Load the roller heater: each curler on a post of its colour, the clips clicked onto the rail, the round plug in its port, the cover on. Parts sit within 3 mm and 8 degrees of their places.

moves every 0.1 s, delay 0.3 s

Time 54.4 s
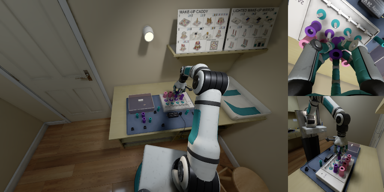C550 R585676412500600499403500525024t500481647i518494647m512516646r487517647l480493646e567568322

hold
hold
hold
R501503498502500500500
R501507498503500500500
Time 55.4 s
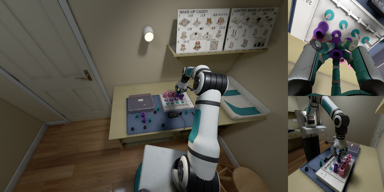C550 R589679414500600502403499525024t500481646i518495647m512517646r488518647l480494646e569571324

R501517499
R501511498
R500505498
R500501499
hold
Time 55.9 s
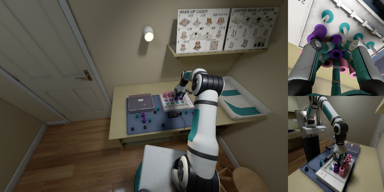C550 R589690414499600502403499525024t500481646i518495647m512517646r488518647l480494646e570576327

hold
hold
R501500498t500507497i490503495m495492496r507492495l509503496
Rt500499500i499500500m500499500r500499500l501500500
Ri501500500m500501500r500501500l499500500
Rm500501500
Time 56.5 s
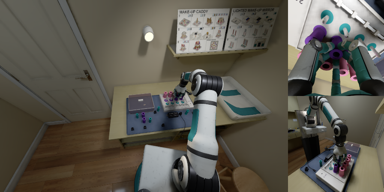C550 R589692414499600503403499525024t500481646i518495647m512517646r488518647l480494646e570576327

Rt500500499i501500499m500500499r500500499l499500499
R500498499t500499499m501500499r500501499
R500493499t500494499i505498499m503503499r497504499l495498499
R499487498t500490500i508497500m506507499r495507499l492497500
R493481494t500489501i511496500m507509500r493508500l489496501
R485478488t500490500i511496500m506509500r494507500l490496501
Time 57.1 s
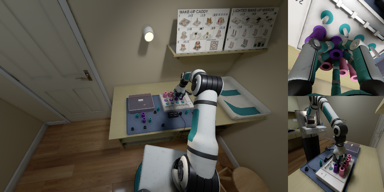C550 R589691414499600502403499525029t500479646i520494647m513519647r486520647l478493646e570576327

R472483480t500494500i507497500m503505500
R462491473500501500500m501502500r499502500l498499500
R457497469
R456499469499501500500
R457499469
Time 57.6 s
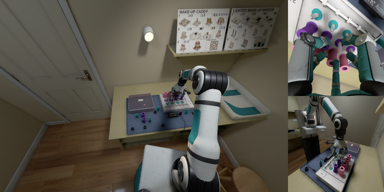C550 R580683408499600503403499525054t500465646i533489646m520528646r479529646l466489646e566567322

R457499469
R457499469
R457499469499501500500
R458499469
R458499469
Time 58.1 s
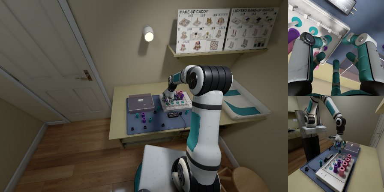C550 R556683391500600502403499526054t500465646i533489646m521528646r479529646l466489646e555555312

R457499469499501501500
R457499469
R457499469
R457499469499500500500
R458502469
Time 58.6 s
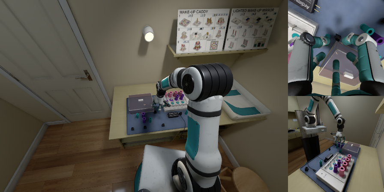C550 R532683375500600501404500528054t500465646i533489646m521528646r479529646l466489646e545549303

R460505470499501501500
R466511475
R475517482
R486518489
R494514495
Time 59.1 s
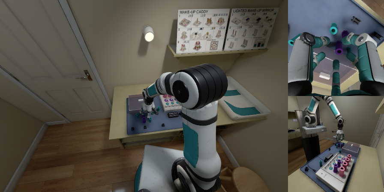C550 R511684360501600500404501529054t500465646i533489646m521528646r479529646l466489646e536546296

R499507497
hold
hold
hold
R501508500t500501500i499501500r500499500l501500500
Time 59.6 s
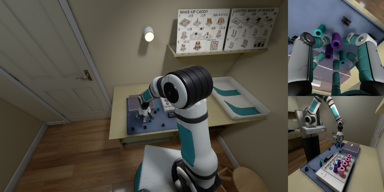C550 R503692354500600500404500529054t500465646i533489646m521528646r479529646l466489646e531549298

R501518500t500504500i496502500m498497500r502496500l504501500
R501521500
R501518499t500504500i496501500r503497500l504502500
R501512498t500504500i496501500m498497500r503497500l504502500
R501507498t500504500i496501500r503497500l504502500
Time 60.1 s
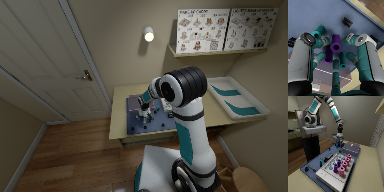C550 R503697354500600500404500529051t500467646i532490646m520527646r480527646l468489646e530551301

R501503499t500504500i496501500m498497500r502496500l504501500
R501501500t500504500i496501500m498497500r502496500l505501500
R500500499t500504500i496501500r502496500l505501500
R500500499t500504500i496501500m498497500r503497500l505501500
R501499499t500504500i496501500m498497500r503497500l505502500
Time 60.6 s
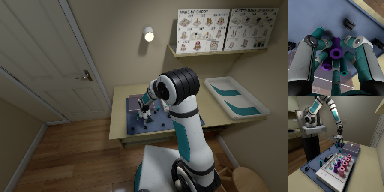C550 R503703354500600500404500529040t500473646i526492646m517524646r484522646l473492646e528554305

R501496499t500504500i496502500m498497500r503496500l505502500
R501489499t500504500i496502500m498497500r503496500l505502500
R501481499t500504500i495502500m498497500r503496500l505502500
R505471501t500499500i500500499m498497500r500500499l500500499
R510463506t500502499i495501498m498498499r503496498l505502498
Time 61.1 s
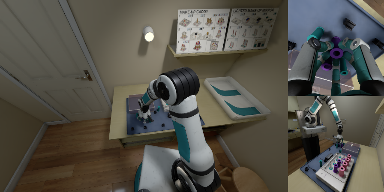C550 R503702354500600500404500529029t500479646i521493647m514520646r487518647l480493647e528554305

R519461514500499500500t500507496i488503494m494492495r507490494l512504494
R528464521t500513493i482506490m491487491r511485490l518506490
R535472527t500513493i481506489m490486490r512484489l519506488
R539480530m490487492r511484490l519506489
R541488531500499499500
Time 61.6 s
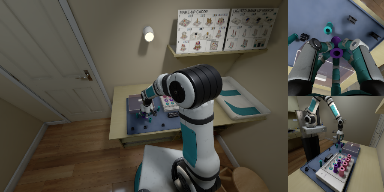C550 R509685359500600500404500528026t500480646i520494647m513518646r488517647l482494647e534547297

R542493532m491487492
R542496533500499500500r511485490
R543497532500499500500
R543498532
R542499532501499499500
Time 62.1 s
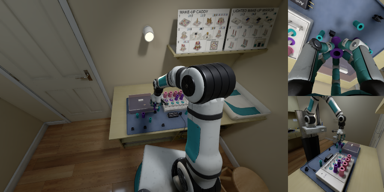C550 R530677377500600500404500527024t500481646i520494646m513517646r488516646l482494647e544547300

R542499532
R543499532501499500500
R543499532
R542499532
R537499528500499499500
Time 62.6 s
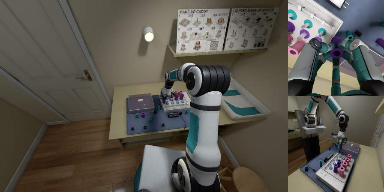C550 R553676395500600500403500525024t500481646i520494646m513517646r488516646l482494647e552554310

R531499523
R522499516
R515499510501500500500
R507499504
hold
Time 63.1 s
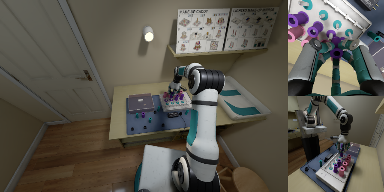C550 R573677411500600499403500524024t500481646i520494646m513517646r488516646l482494647e561565321

hold
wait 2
R501502500500500501500
R502505500500500502500
R502508499
R501511499
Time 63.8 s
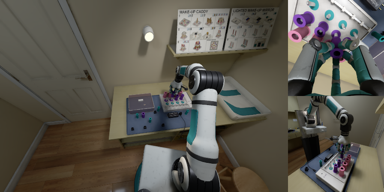C550 R575677413500600500403500524024t500481646i520494646m513517646r488516646l482494647e563567322

R500517499
R500521499
R501520499
R501516498
R501511498
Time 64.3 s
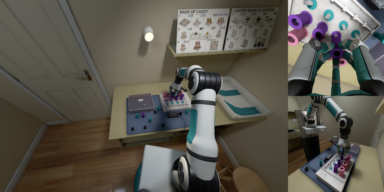C550 R576683413498600500403499524024t500481646i520494646m513517646r488516646l482494647e563571325

R501505499
R501501499
hold
hold
hold
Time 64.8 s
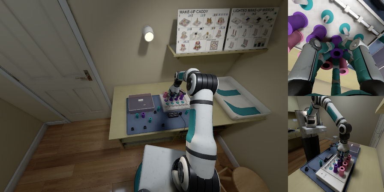C550 R576691413498600500403499524024t500481646i520494646m513517646r488516646l482494647e564574327

R501500499t500506497i490502495m496493496r506492495l509504495
Rt500499500i499500500m500499500r500499500l501500500
R500500499i501500500m500501500r500501500l499500500
Rm500501500
R501499499t500500499i501500499r500501499l500500499
R501498499t500499499m501501499r499501499l499500499
R501493499t500495500i505498500m503504500r497504500l495498500
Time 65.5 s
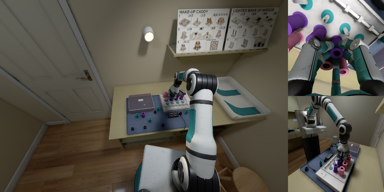C550 R576691413499600500403499524028t500479646i521493647m514519646r487518647l481493647e564575327

R499487498t500490501i508497500m506508500r494507500l489496500
R494482494t500488501i510496500m507510501r493509500l487496500
R486479490t500490501i509497500m506508501
R474483483
R463490476500499500500i503499500m501501500
R458496473r499501500
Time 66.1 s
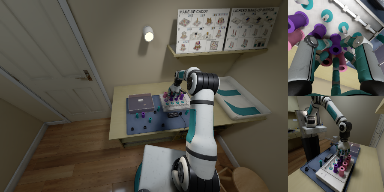C550 R574687412499600500403499524044t500470646i528491646m518525646r483524646l472491647e563571325

R457498473500499500500
R458499474
R458499474500499500500
R458500473
R458499473499499500500
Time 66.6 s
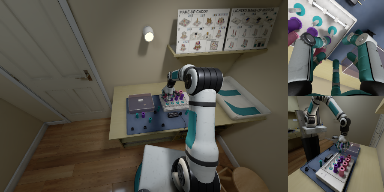C550 R555682400499600500403499523055t500465647i534489646m521529646r479528646l467489646e554560317

R458499473
R458499473500499500500
R458499473
R458500474500499501500
R458503474
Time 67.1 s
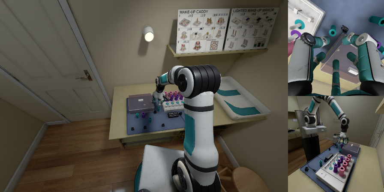C550 R531682386500600500402500521055t500465647i534489646m521529646r479528646l466489646e544554309

R460506475500499500500
R467512479
R476517484
R487517490
R496513495
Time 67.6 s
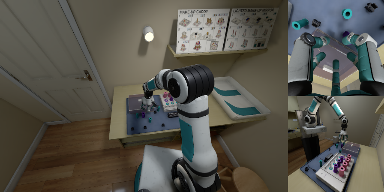C550 R508684372500600500402500519055t500465647i534489646m521529646r479528646l466489646e534551303

R500507498
hold
R501499499500499500500
hold
R501500499t500503499i499500500m499499500r501499500l501500500
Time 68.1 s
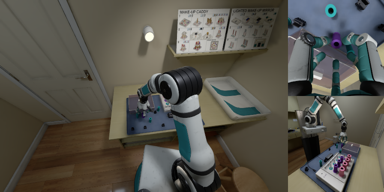C550 R501692368500600500402500519055t500465647i534489646m521529646r479528646l466489646e530554305

R500508499t500506499i496501500m497496500r503497500l504501500
R500517499t500506500
R500520499i496501500m497496500r502497500l504502500
R501518499t500504500i496502500m497496500r502496500l505502500
R501512499t500505500i496502500m497496500r502496500
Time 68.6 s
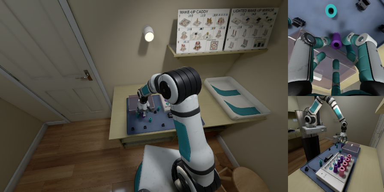C550 R501694368501600500402501518052t500467646i533489646m521528646r480528646l467489646e529555306

R501507499t500505500i496502500m497496500r502497500l505501500
R501504499t500505500i496501500m497496500r502497501l505501500
Rt500505500i495501500m497496500r502497501l504501500
R501500499t500505500i495501500m497496500r502497500l505502500
R501500499t500505500i495501500m497496500r503495500l505502500
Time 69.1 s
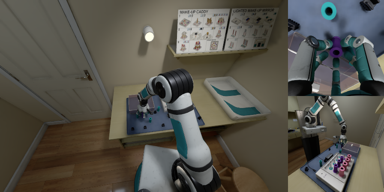C550 R501702368500600500402500518037t500475647i527492646m516522647r484522646l474492646e527559310

R501499499t500505500i495502500m497496500r503495500l505502500
R500496499t500500499i495502500m500500499r501498500l505502500
R500490499t500499499i495502499m500500499r500500499l500500499
R501482499t500506497i494502497m495493496r505493496l507502496
R504472501t500512495i488504493m490487493r509487492l513504492
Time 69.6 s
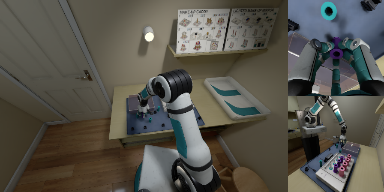C550 R501703368500600500402500518027t500480647i521493647m513518647r487518647l480493647e527560311

R508465504t500515493i482506489m487483490r513482489l519506489
R517462510500501500500m488484490
R526464517t500514493
R532471522499501500500
R537479525499501500500
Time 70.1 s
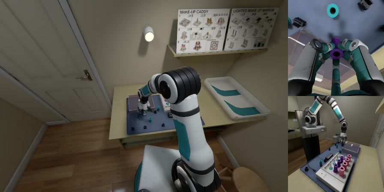C550 R502692369500600500402500518025t500481646i519494646m512517646r488517647l481494646e530554305

R540486527500501500500
R541491527
R541495527501501500500
R541497527
R542498527500501500500
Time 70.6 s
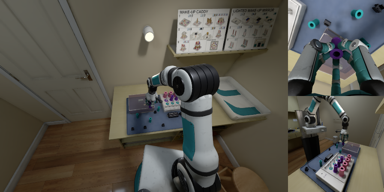C550 R518678380500600499402500520024t500482647i519494646m512517646r488517647l481494646e540551305

R542499528
R542499528501501499500
R541499527501501499500
R536499523
R530499519500501500500
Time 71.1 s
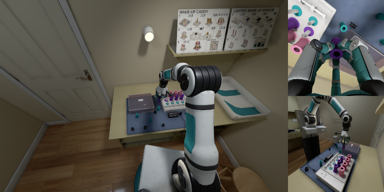C550 R542676397499600499402500522024t500482647i519494646m512517646r488517647l481494646e549557313

R522499514
R514499509
R507499503t500514492i484505490m489483489r512484489l517506490
hold
R501499499
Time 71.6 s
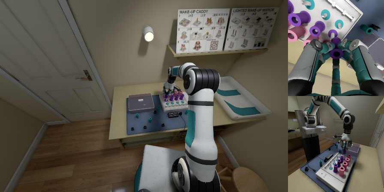C550 R560677410500600499403500523024t500482647i519494646m512517646r488517647l481494646e556565321

hold
hold
R501502499
R502506498
R502509498
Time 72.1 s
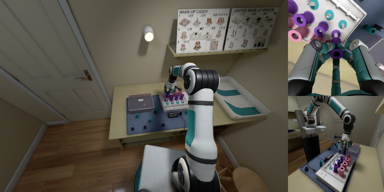C550 R562677411500600499403500523024t500482646i519494646m513517646r488517647l481494646e557565321

R501512499
R501517499i484505491m488484489l517505491
R501520499
R501520499
R500516499
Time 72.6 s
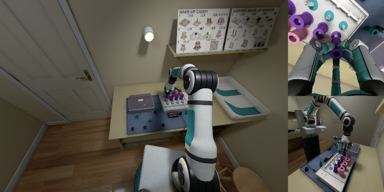C550 R562681411500600499403500523024t500482646i519494646m513517646r488517647l481494646e557567323

R500511498
R501505498
R501501499
hold
hold
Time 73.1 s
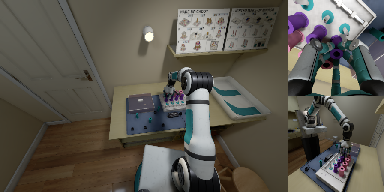C550 R562691411500600499403500523024t500482646i519494646m512517646r488517647l481494646e557572326

Rt500515492i485505492m488483489
Rt500511494i489504494m491487492r509487492l513504494
R501500499t500504498i496501498m497495498r503495498l504501498
Rt500499500i500500499m500501500r500501500l499500500
Ri501500500r500501500
Rt500499500m500501500r500501500
Ri501500500r500500499l499500500
R501498499t500497499i502499499m502502499r498502499l497499499
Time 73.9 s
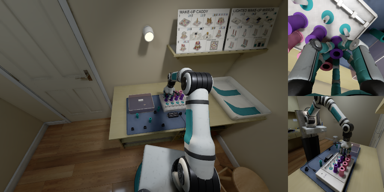C550 R562692411500600499403500523026t500480647i520493646m513518647r487518647l481494647e557572326

R501495499t500492499i507498499m504505499r496505499l493498499
R500491498t500489499i509497500m506508499r494508499l491497499
R499485496500503500500t500491500m505507500r495506500l492497500
R496480494500507500500t500495501m502504501l495498501
R489482486500513500500r499501501
